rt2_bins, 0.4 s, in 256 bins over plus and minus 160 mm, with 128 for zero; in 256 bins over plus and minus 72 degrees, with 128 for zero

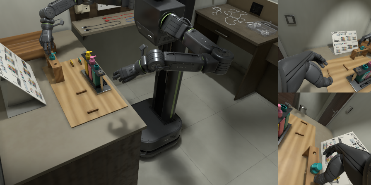R 643 -194 982, 0 1 -100, 52 86 0, 62, tips 12 2 104, 20 77 106, 5 77 105, -8 33 55, -18 33 50. L 441 296 1060, 0 -65 -76, -100 -1 0, 36, tips 12 -15 104, 20 -63 106, 5 -63 106, -9 -34 56, -18 -33 50. Base. Camera 818 1045 1698, -41 -63 -66, -86 51 4

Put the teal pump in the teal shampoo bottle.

0 129 127 126 128 128 128 57 128 128 128 128 128 128 128 128 128 128 128 128 128 128 128 128 128 128 128 128 128 142 128 128 128 128 128 128 128 128 128 128 128 128 128 128 128 128 128 128
